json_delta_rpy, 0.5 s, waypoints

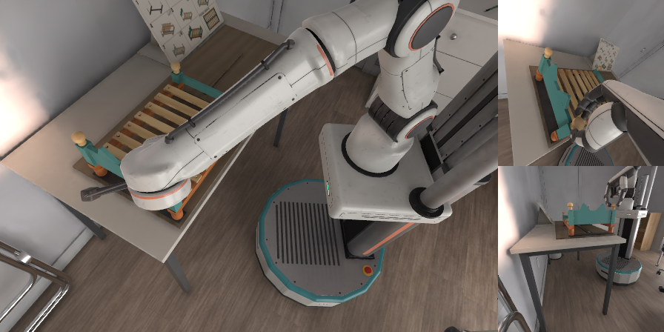R 618 164 989, 0 1 -100, 23 -97 -1, 34, tips 22 38 177, 34 94 178, 9 94 178, -14 55 88, -30 56 80. Base. Camera 460 499 1617, -5 -54 -84, -100 -2 8

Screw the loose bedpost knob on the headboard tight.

{"arm": {"position": {"x": -1.1, "y": 1.1, "z": 0.6}, "rotation": {"roll": -0.2, "pitch": -0.7, "yaw": 55.8}, "grip": 0.16, "thumb": {"thumb_x": -1.0, "thumb_y": 6.1, "thumb_z": 0.0}, "index": {"index_x": 0.0, "index_y": -6.0, "index_z": 0.0}, "middle": {"middle_x": 0.0, "middle_y": -6.0, "middle_z": 0.0}, "ring": {"ring_x": -0.5, "ring_y": 1.0, "ring_z": 4.2}, "little": {"little_x": 0.3, "little_y": -0.3, "little_z": 5.2}}, "base": {"forward": -0.1, "left": -0.1, "turn_left": 0.0}}
